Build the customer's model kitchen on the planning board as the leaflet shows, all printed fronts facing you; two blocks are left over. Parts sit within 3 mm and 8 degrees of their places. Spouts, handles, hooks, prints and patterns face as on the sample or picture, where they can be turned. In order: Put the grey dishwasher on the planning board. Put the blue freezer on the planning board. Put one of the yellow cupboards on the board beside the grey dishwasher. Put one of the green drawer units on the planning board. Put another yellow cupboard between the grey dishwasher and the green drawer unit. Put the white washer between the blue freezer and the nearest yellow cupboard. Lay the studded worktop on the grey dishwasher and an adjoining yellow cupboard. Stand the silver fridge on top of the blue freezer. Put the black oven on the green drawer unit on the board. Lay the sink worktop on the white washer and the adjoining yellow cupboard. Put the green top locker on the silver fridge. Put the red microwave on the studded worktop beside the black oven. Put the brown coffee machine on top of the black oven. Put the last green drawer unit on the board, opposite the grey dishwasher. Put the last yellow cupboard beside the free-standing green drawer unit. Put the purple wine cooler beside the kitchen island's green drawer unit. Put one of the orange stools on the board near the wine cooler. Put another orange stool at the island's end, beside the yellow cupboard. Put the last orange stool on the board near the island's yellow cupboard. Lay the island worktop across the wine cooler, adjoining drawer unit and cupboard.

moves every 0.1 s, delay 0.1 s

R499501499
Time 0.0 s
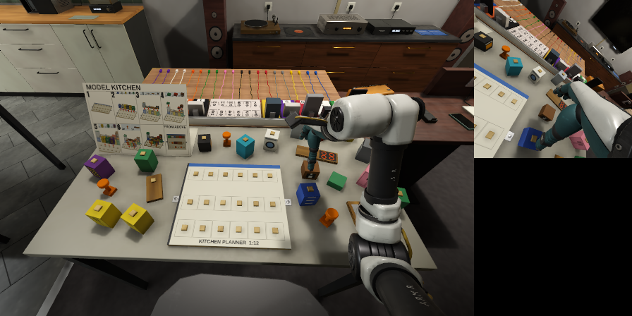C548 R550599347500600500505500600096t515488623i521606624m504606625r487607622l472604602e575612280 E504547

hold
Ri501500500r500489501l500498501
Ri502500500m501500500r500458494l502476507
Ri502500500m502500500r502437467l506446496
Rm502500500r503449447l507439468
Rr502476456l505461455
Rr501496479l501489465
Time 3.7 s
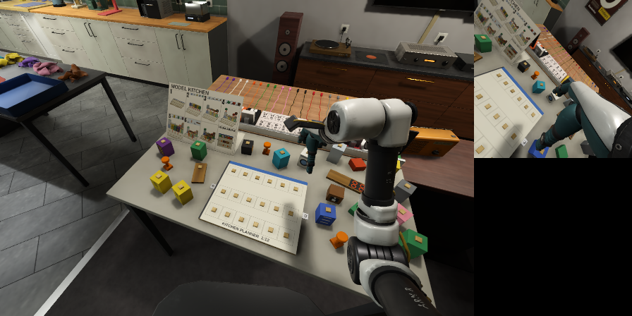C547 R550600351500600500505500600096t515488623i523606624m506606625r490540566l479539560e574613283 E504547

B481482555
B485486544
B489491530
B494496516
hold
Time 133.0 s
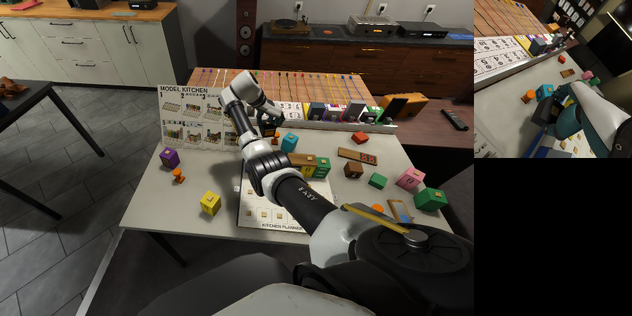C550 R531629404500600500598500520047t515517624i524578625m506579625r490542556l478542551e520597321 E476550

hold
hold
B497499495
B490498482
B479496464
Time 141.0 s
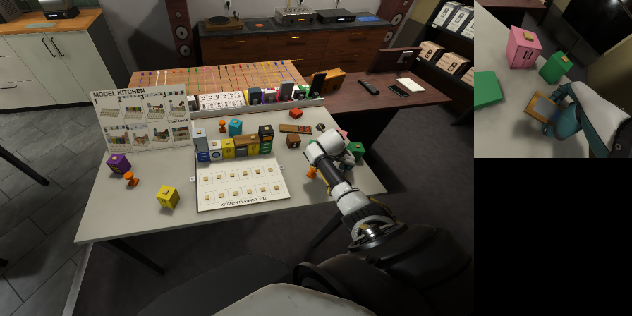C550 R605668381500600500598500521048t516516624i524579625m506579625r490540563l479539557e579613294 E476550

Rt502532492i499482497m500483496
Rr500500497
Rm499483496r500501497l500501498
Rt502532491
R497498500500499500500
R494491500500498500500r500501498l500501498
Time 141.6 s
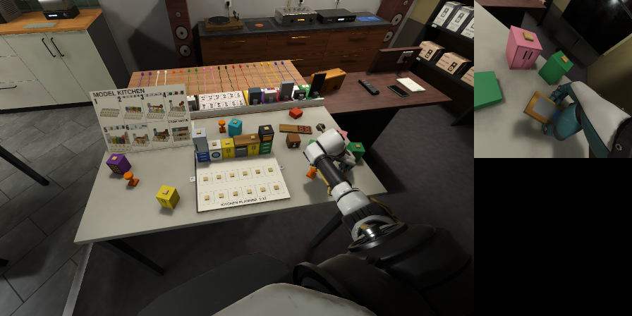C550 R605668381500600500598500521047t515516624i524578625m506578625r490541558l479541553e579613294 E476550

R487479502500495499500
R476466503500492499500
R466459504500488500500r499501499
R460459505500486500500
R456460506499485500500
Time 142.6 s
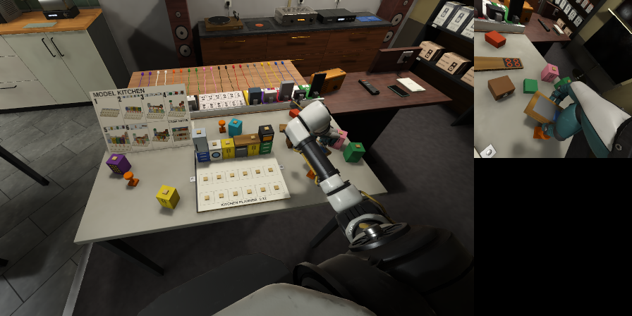C550 R575635384500600500583500556047t515516624i524578625m506578625r490542556l478542551e574614296 E476550

R451467506500483500500
R448475507500481500500
R444484508500480500500
R441493508500479500500
R441499507500479500500
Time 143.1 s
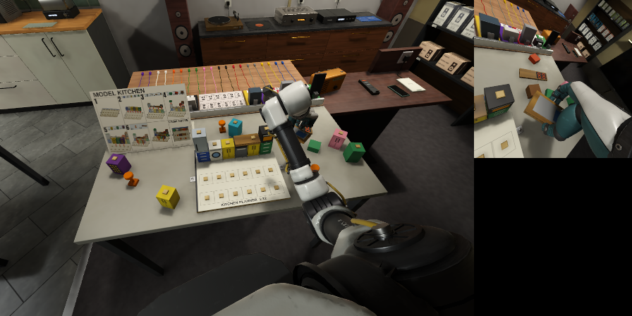C550 R547620388500600500559500581047t515516624i524578625m506578625r490542556l478542551e548617304 E476550

R441501507500479500500
R441500508500479501500
R441500507500479501500
R441501507500479500500
R440501507501479500500
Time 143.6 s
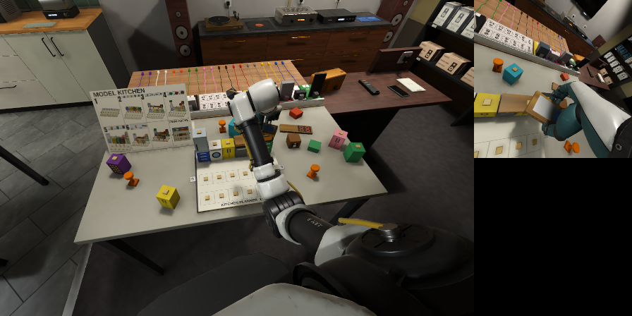C550 R517620391500600500525500597047t515516624i524578625m506578625r490542556l478542551e525616303 E476550

R441500507501479501500
R442500507500480501500
R448502506500482500500
R457506504500485500500
R470509502501489501500
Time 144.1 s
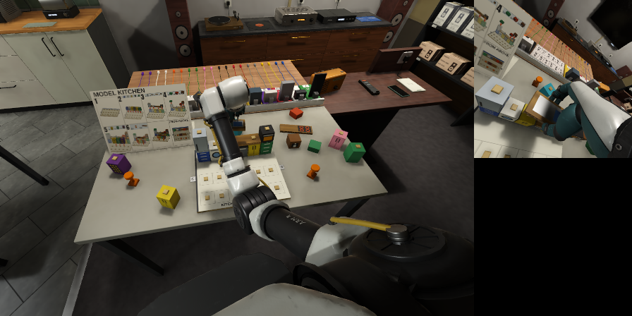C550 R489620395501600500491500600047t515516624i524578625m506578625r490542556l478542551e509610303 E476550

R483510501501494501500
R493507500
R498504499500499500500
R499501498
hold
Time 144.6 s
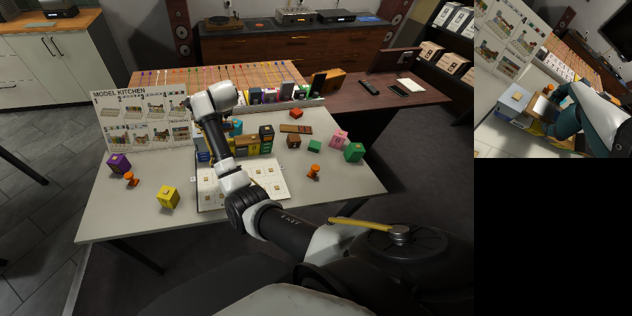C550 R482623396500600500483500599047t515516624i524578625m506578625r490542556l478542551e508609303 E476550

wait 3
R500500498
hold
R500500498
hold
hold
R500502499
R500506499501499500500
R500518499
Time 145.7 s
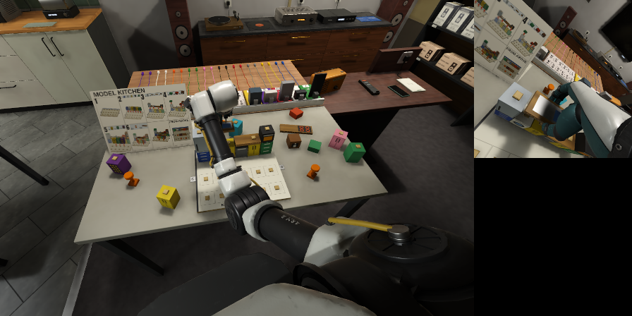C550 R483624395500600500483500598047t515516624i524578625m506578625r490542556l478542551e508610302 E476550

R500529498
R500534498
R500532499
R500529499t504532491i498482497r500501499
R500525498
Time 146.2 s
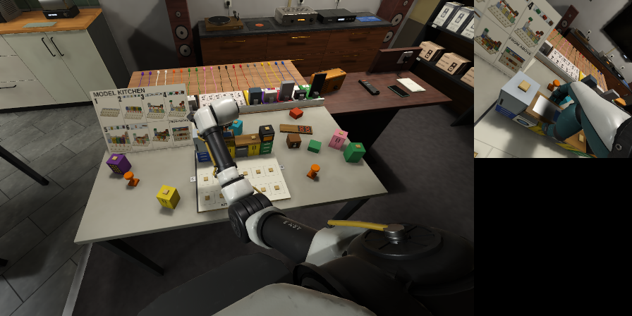C550 R483637395500600501482499598047t515516624i524578625m506578625r490542556l478542551e510613299 E476550

R499517498
R499510499
R499507499
R500507499
Rt501532491m500483495
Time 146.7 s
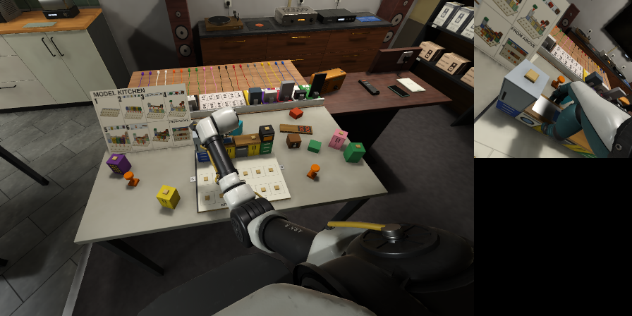C550 R483645395500600501482499598047t517516624i524579625m506578625r490543556l478542551e512615297 E476550

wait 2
Rt500517497i499491499m500491498
R499501499t501500500i500500501m499500500
R499500499t500498500i500502500m500502500
R499498499t500496500i500504500m500504500
R500493499t500491500i500509499m500509500r500499502l500499501
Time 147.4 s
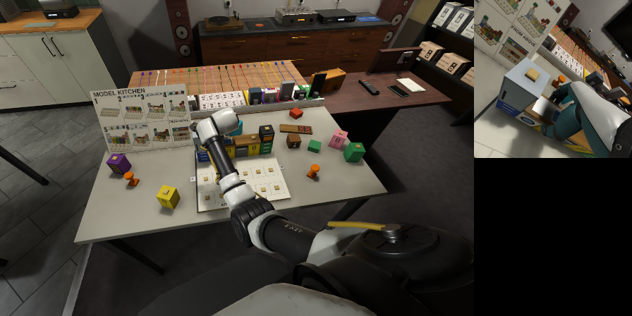C550 R483645395500600501482499598053t517513624i524581626m506581625r490543556l478542551e511615297 E476550

R500486499t499496500i500504500m500504500
R505474499500501500500t499495500i500504500m500504500r500498506l501498505
R511464500500502500500t499499500i500501500m500501500r500499504l501499504
R524463503500504500500t499499500i500501500
R535469504500505499500r500500502l500500502
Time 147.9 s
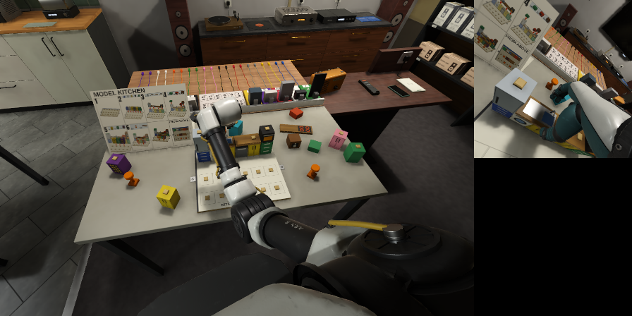C550 R486634396500600501484499599065t516507624i524587625m506587625r490541561l479540555e512614299 E476550

R546481505500507500500i500499500r500500502
R551491505500508500500r500500502l500500502
R555498505499509500500r500500502
R555499506499509500500r500500502l500500502
R555500506500509500500r500500502
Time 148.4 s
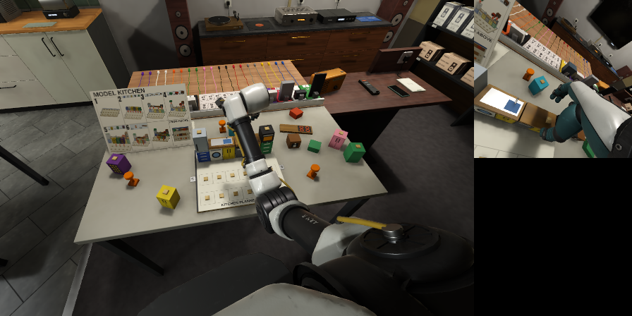C550 R510627399500600500497500600065t515507624i524586625m506587625r490541564l478540558e526615305 E476550

R555501506500509499500
R555503505500509499500l501500501
R554505506500509500500
R552512506500509500500r500499501
R552518506500509500500
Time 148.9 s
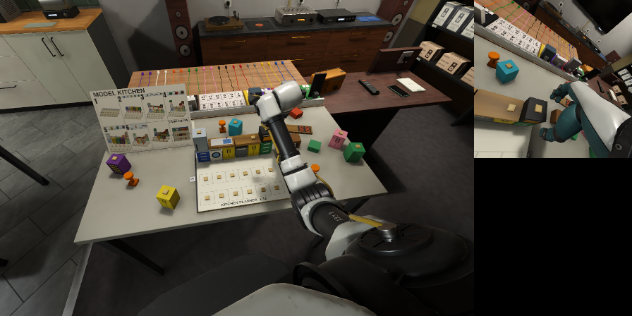C550 R538628404500600500513500599065t515507624i524586625m506587625r490541565l479539559e549614308 E476550

R550523505501508500500
R549524505501508500500
R549525505500508500500
R549525506500508500500
R550526506500508499500
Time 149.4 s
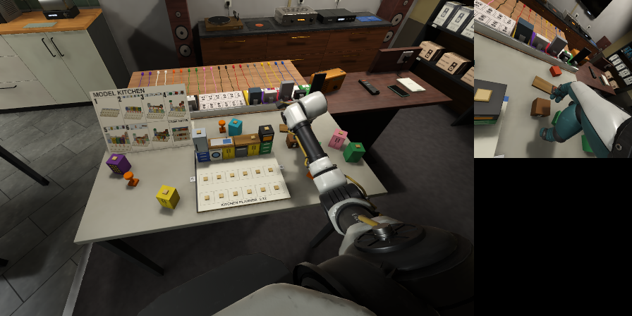C550 R564640407499600500527500596065t515507624i524586625m506587625r490540566l479539560e566611306 E476550

R548526505501508499500
R545526505501508499500
R538524504500507500500
R527518503500505500500
R516512502
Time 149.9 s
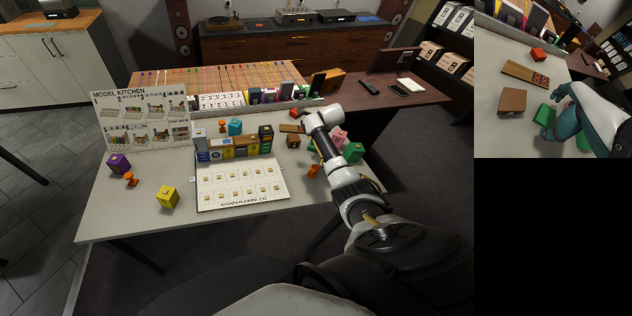C550 R588653411499600500540501592065t515507624i524586625m506587625r490540566l479539560e572606307 E476550

R507506501501501499500
R502502500
hold
R499500499
hold
hold
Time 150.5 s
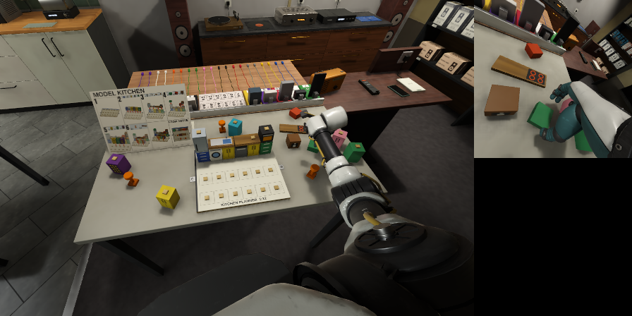C550 R590654411500600500541500591065t515507624i524586625m506587625r490540566l479539560e573606308 E476550

hold
R499500500
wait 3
R498507499
R498514499499501500500
R498520499
R498522500500500500500
R499522500
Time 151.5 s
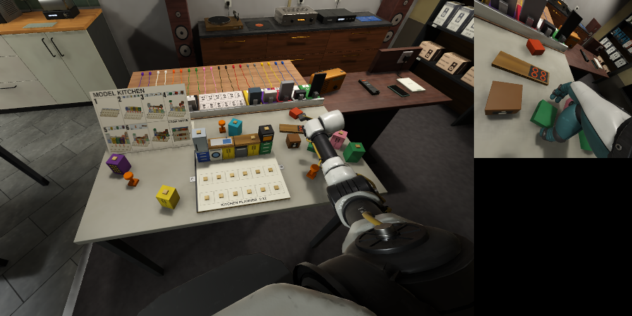C550 R589660411500600499541501591065t515507624i524586625m506587625r490540566l479539560e570606309 E476550

R499518500t500504500i500496500m500496500
R499512499t500509500r500500499l500500499
R500507499t500504500r500501500l500499500
R500503499t500510500i500495500m500495500r500501499l500500499
Rt500498500i500499500m500499500r500500501l500500501
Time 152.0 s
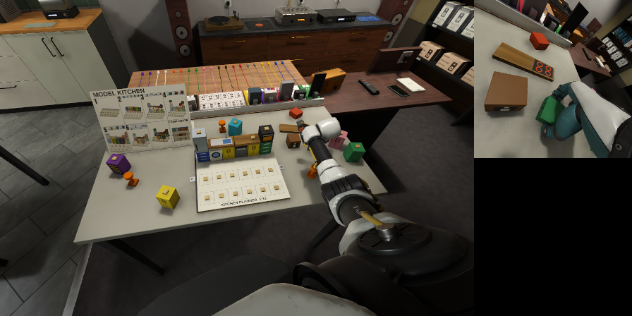C550 R590667411500600500541500591053t515514624i524582625m506582625r490540566l479539559e566607310 E476550

Ri500501500
Rt500504500i500497500m500498500r500499500
Rt501519497i499491499m500491498r500500497l500500498
Rt502531493i499484498m500485497l501500497
Rt502532491i499483497m499484496r500500497
